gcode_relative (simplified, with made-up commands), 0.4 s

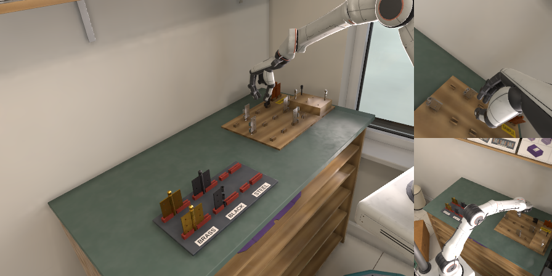R 803 -3 132, 6 1 -100, 97 24 6, 22, tips 22 45 176, 33 88 178, 9 88 178, -14 57 94, -30 55 85. Base. Camera -154 782 671, 76 -39 -51, -51 -85 -11

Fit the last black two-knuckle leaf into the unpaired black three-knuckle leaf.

G91 G1 X55.7 Y-73.7 Z3.5 A0.0 B0.0 C0.0 S22.0
